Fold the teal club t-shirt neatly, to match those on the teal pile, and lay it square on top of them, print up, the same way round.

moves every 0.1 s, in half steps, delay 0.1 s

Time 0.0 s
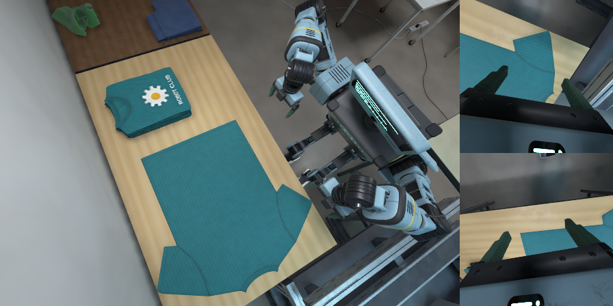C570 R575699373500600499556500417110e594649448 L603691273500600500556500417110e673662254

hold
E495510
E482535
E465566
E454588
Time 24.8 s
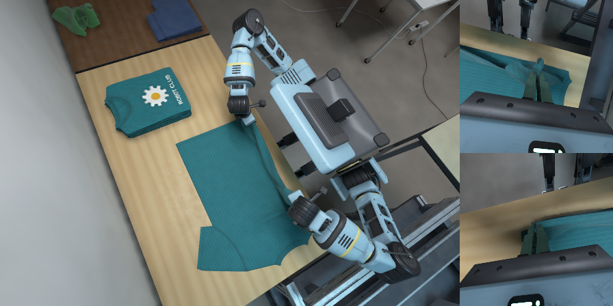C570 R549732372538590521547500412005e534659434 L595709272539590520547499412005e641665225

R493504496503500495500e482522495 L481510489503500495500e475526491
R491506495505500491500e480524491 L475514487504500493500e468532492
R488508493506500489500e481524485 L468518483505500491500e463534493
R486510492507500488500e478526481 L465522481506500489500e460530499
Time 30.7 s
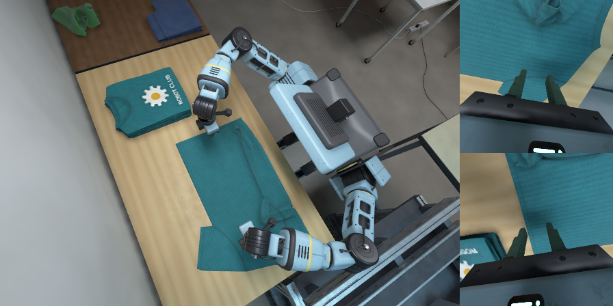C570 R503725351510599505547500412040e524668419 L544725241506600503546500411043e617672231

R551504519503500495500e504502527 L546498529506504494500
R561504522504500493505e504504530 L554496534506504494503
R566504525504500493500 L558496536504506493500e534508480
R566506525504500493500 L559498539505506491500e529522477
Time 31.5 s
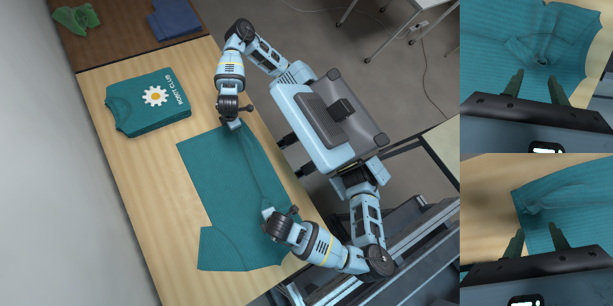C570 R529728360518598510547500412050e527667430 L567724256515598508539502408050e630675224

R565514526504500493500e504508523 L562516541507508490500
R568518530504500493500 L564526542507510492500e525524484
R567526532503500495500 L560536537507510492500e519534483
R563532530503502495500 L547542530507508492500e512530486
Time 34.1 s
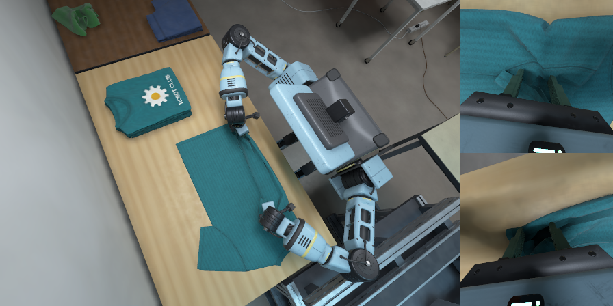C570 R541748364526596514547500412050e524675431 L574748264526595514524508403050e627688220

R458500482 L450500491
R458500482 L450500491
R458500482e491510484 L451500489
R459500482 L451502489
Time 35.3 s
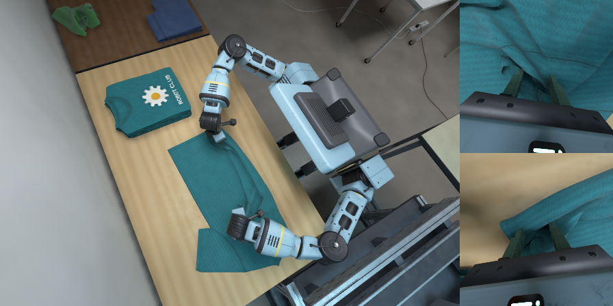C570 R514747354522597512547500412050e521676419 L543748257525596512525506403050e605690233

R465478485494500511500 L460478481492494511500
R466476486494500511500 L465474481492494511500
R468474487495500509500 L471472478492492511500
R470472488495500509500 L476470478494492511500
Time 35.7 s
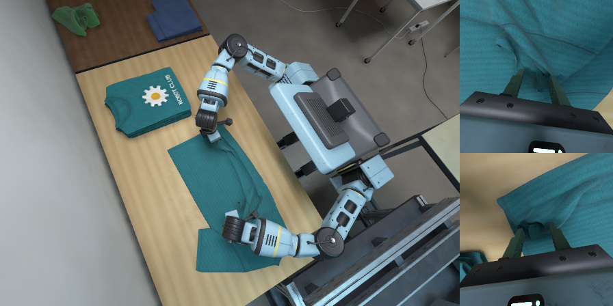C570 R506742350515599508547500412050e521674418 L535743253517598509529503404050e602688236

R473474490495500509500 L479470480494494511500
R477476492495500509500 L485470482493494508500e501476507
R481476494496500507500 L488472484494494506500
R484478496497500505500 L492476486496494507500
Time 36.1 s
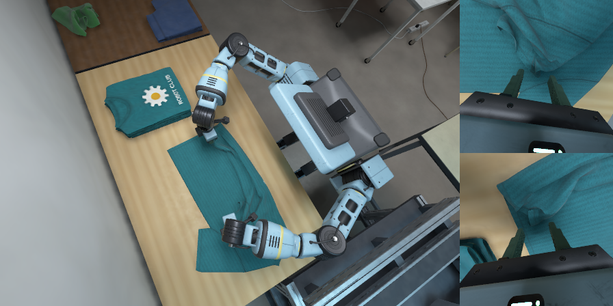C570 R500736348509600504547500412050e522672417 L530737248509599505534502406050e602684238

R487482495497500505500 L493480487497496505500
R490486497 L495484488498498504500
R492490498499500502500 L497488494498498504500
R496496500499500502500 L499492497
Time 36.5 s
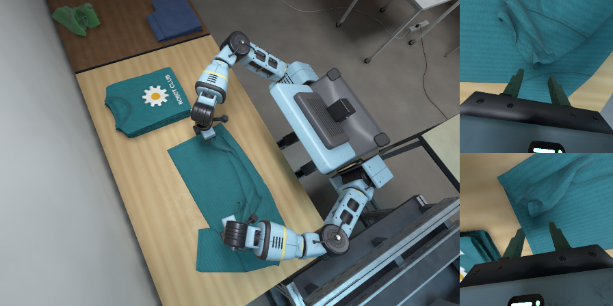C570 R497732347505600502547500412050e523671417 L528732246505600503537501407050e602682238

hold
R500500500 L500500500
hold
R500502500 L500502500500500500503
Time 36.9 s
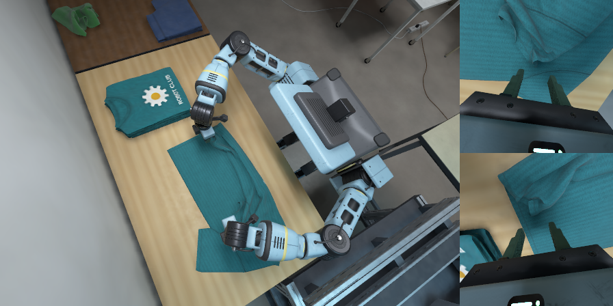C570 R497732347504600502547500412050e523670417 L528731245504600502537501407050e603682238

R503512504e496512507 L504508500499496502500
R505524507499500502500 L510518503498492504504
R508532511498500504500 L511524504496490503500
R508536511497500505500 L514526503496490503503
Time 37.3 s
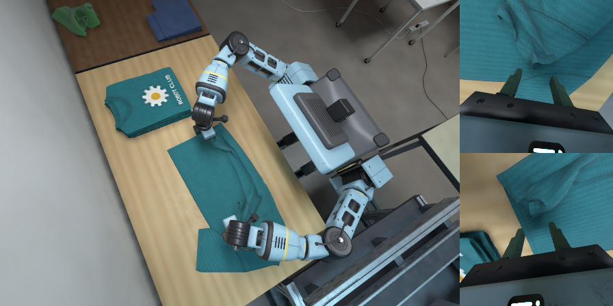C570 R497735348504600502547500412050e522672418 L530734246503600502541500409057e604682236

R508536511497500505500 L513526505498490504500
R507530508 L511522504498492504500
R503516504499500502500 L505512503
L502504501
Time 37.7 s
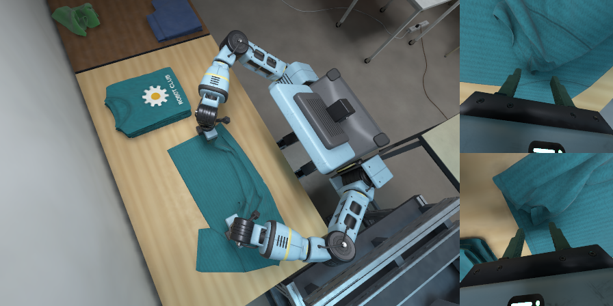C570 R499742350500600500547500412050e522674422 L532739247500600499547499412060e608684233

hold
hold
R499504502 L500508500
R501510503500500500496 L500516500502500501497
R500518504 L500524500
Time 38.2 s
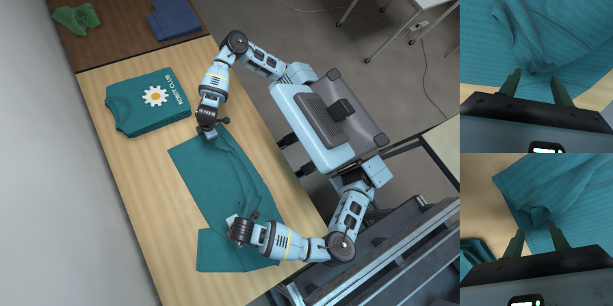C570 R499743350500600500547500412047e522674422 L532740247500600500547500412060e608684233

R498520504 L502526501500500500497e502508496
R498522504 L502530501e498506499
R498522504500500500496 L500528500
R498520504 L501526503
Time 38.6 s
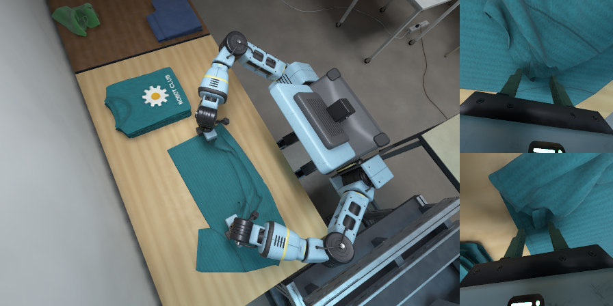C570 R499747351500600500547500412042e522676423 L532746247500600500547500412056e608686232

R499512502 L501518503
L502510501
R500502500 L501502498499500502497
L500500500499500502496
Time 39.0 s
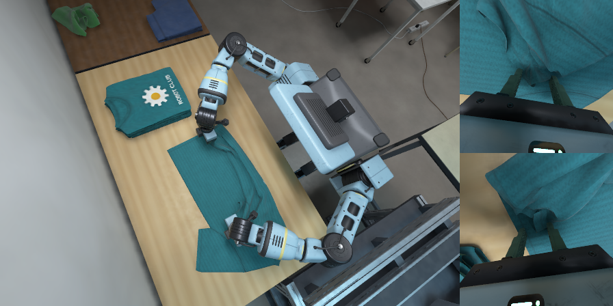C570 R498749352500600500547500412042e521677423 L533749247500600500547500412056e608688232

R500500500502500501493 L500500500500500500490
L500500500502500501490
R500500500500500500500
L500500500500500500500
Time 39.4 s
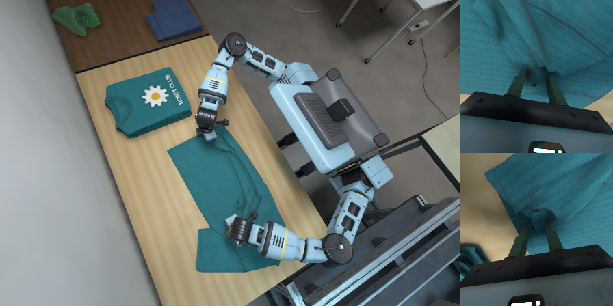C570 R498749352500600501547501412035e521677423 L533749247499600500547501412042e608688231

hold
hold
R500500500500500500493 L498500499500500500490
L500500500500500500490
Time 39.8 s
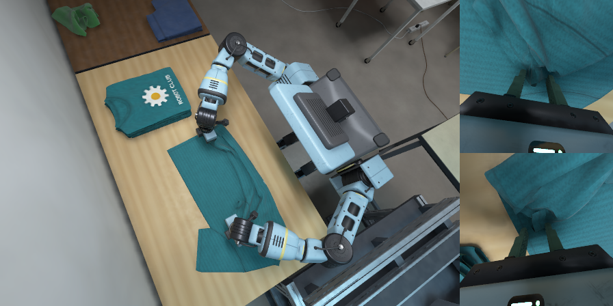C570 R498749352500600500547500412028e521677423 L532749247499600500547500412032e608688231

L500500500
hold
R500500500500500500492 L500500500500500500490
L500500500500500500490
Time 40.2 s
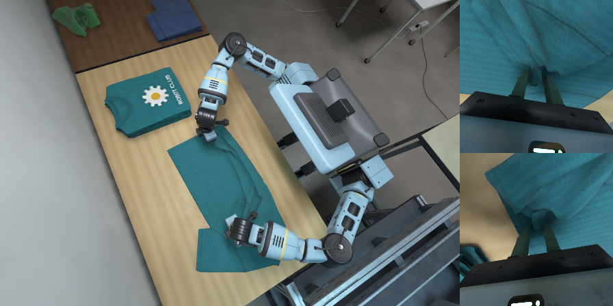C570 R498749352500600500547500412021e521677423 L532749247499600500547500412030e608688231

hold
hold
R500500500500500500493 L500500500500500500490
hold
hold
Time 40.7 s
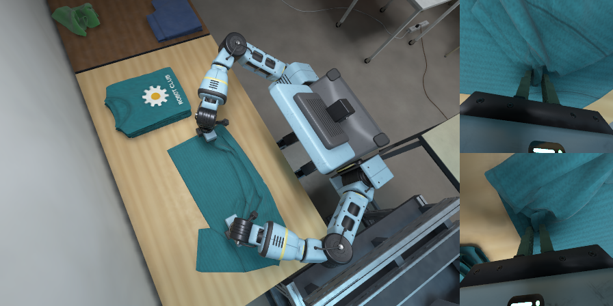C570 R498749352500600500547500412013e521677423 L532749247499600500547500412021e608688231

hold
R500500500500500500494 L500500500500500500494
R500500500500500500494 L500500500500500500494
R500500500500500500495
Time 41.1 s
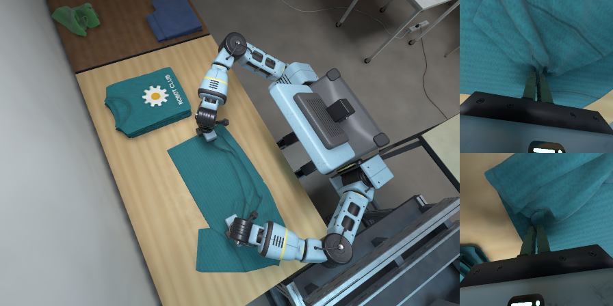C570 R498749352500600500547500412004e521677423 L532749247499600500547500412005e608688231

hold
hold
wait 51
R502496501 L502494501
R502490501 L506484501501500498500
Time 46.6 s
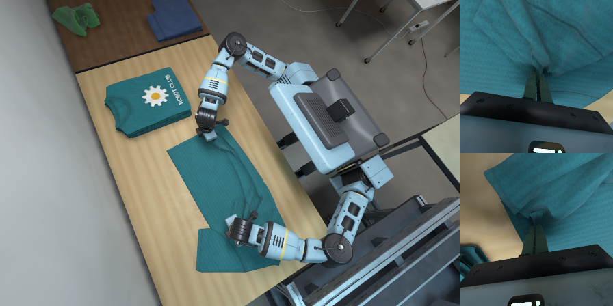C570 R498749352500600500547500412002e521677423 L532749247499600500547500412005e608688231

R502484501501500498500 L510474503
R503480499 L511468504501500498500
R504474500502500496500 L516462504501500498500
R506468501 L519454506502500496500e512474500
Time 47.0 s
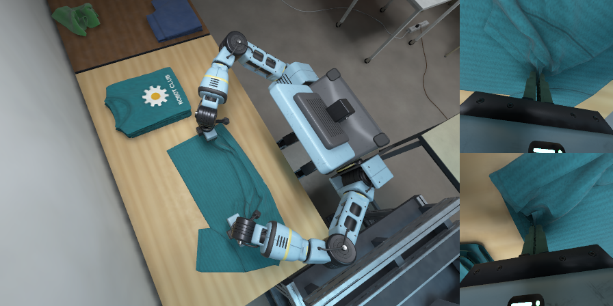C570 R499746352501600501547500412002e522676423 L535743248501600501547500412005e609686231

R508468502502500496500 L521450507502500496500e513470500
R510468503502500496500 L523448508502500496500
R510468503502500496500 L526450507502500496500
R510466503503500495500 L526450507502500496500
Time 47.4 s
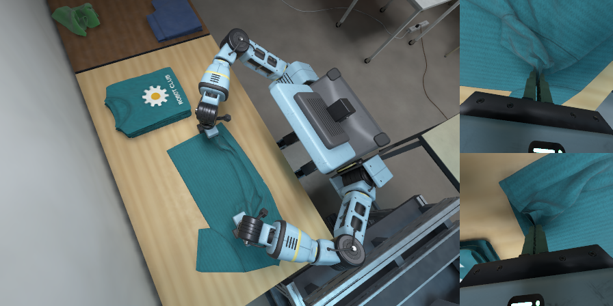C570 R501739352504600502547500412002e523673423 L539733249503600502547500412005e613680230

R511468504504500493500e504496502 L527450508501500494500
R513470505504500493500 L527452508502500492500
R514470508504502493500 L529452509505500491500e514476503
R517468507504500493500 L531452510505500491500
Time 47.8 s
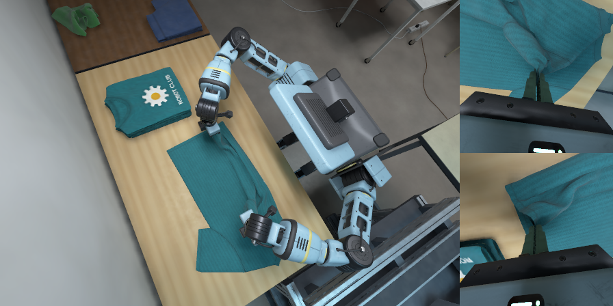C570 R503732353508600504547500412002e524671423 L545722251507600503547500412005e616676230

R519470508504500493500 L534454509504500493500
R519472508504500493500 L533456511504500493500
R519474508504500493500 L534456509505500491500
R520476509503500495500 L534460509505500491500
